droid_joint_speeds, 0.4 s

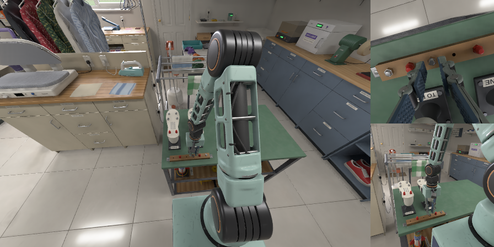R joints 2 39 8 129 -21 13 26, 385 39 65, -1 1 -100, 1 100 1, 24. Torso joints 427. Base. Camera -1 128 782, 67 -6 -74, -9 -100 0

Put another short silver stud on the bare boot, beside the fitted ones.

[-0.12, 0.14, -0.12, -0.03, -0.03, -0.14, 0.04, 0.83, 0.000, 0.000, 0.000, 0.000]
